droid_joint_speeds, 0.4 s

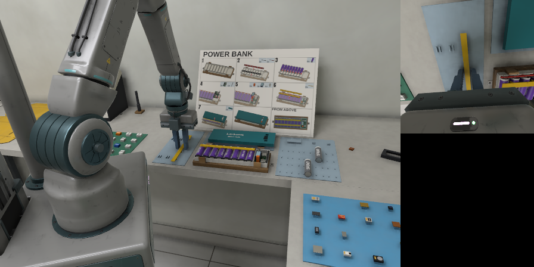R joints -51 34 7 123 -9 23 3, 285 348 15, 0 0 -100, 89 -46 0, 19. Torso joints 525. Base. Camera 221 -528 501, 13 88 -46, 98 -19 -8

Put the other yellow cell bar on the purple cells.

[0.01, -0.05, 0.01, 0.01, 0.01, 0.05, -0.01, 1.00, 0.000, 0.000, 0.000, 0.000]
